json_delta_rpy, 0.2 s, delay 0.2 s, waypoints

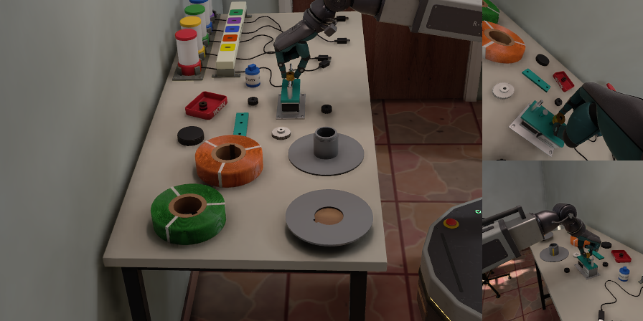R 691 3 92, 1 0 -100, 100 -8 1, 0, tips 15 33 121, 16 63 122, 7 33 70, -8 28 64, -17 31 57. Base. Camera 756 1606 954, 4 -82 -57, -100 0 -6

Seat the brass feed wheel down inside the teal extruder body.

{"arm": {"position": {"x": -0.2, "y": -0.7, "z": -3.7}, "rotation": {"roll": 0.0, "pitch": 0.0, "yaw": 0.6}, "grip": 0.01, "thumb": {"thumb_x": 1.8, "thumb_y": 15.0, "thumb_z": -5.5}, "index": {"index_x": 2.0, "index_y": -14.4, "index_z": -4.0}, "middle": {"middle_x": 0.0, "middle_y": 0.0, "middle_z": -0.1}, "ring": {"ring_x": -0.3, "ring_y": 0.1, "ring_z": -0.9}, "little": {"little_x": 0.5, "little_y": 0.0, "little_z": 0.7}}, "base": {"forward": -0.6, "left": 0.0, "turn_left": 0.0}}
